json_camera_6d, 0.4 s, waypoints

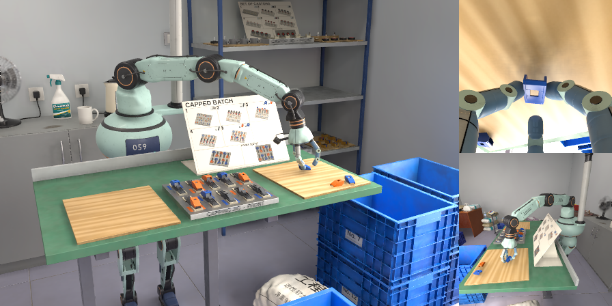R 292 43 1782, 22 95 23, 50 -32 81, 32, tips 0 -20 147, 16 9 147, -29 17 146. Base. Camera 603, -1 -96 -29
{"arm": {"position": [0.292, 0.043, 1.782], "rotation": [-0.838, 0.061, 0.542, 0.499, -0.316, 0.807], "gripper": 0.032, "thumb": [0.000, -0.020, 0.147], "index": [0.016, 0.009, 0.147], "middle": [-0.029, 0.017, 0.146]}, "base": [0.000, 0.000, 0.000]}

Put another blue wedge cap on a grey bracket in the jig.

{"arm": {"position": [0.256, 0.018, 1.735], "rotation": [-0.763, 0.013, 0.647, 0.615, -0.293, 0.732], "gripper": 0.017, "thumb": [0.000, -0.016, 0.146], "index": [0.011, 0.002, 0.144], "middle": [-0.030, 0.017, 0.146]}, "base": [0.000, 0.000, 0.000]}
